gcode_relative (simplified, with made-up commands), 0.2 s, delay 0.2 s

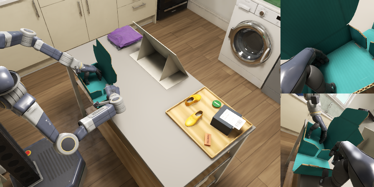R 505 -179 65, 5 41 -91, 38 84 40, 24, tips 17 21 105, 16 78 107, 6 43 74, -10 40 66, -21 39 60. L 516 25 18, 2 -17 -99, -99 10 -4, 62, tips 11 -8 123, 21 -84 126, 4 -85 125, -12 -86 122, -27 -88 109. Base. Camera 141 -994 1111, 38 53 -76, 81 -59 0

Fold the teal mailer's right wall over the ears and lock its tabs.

T1 G91 G1 X1.7 Y18.8 Z10.6 A-0.7 B0.0 C-0.2 S29.9
T1 M100 (thumb) 0.3 -1.1 1.0
T2 G91 G1 X-0.4 Y-0.3 Z0.3 A0.0 B0.0 C0.0 S60.6
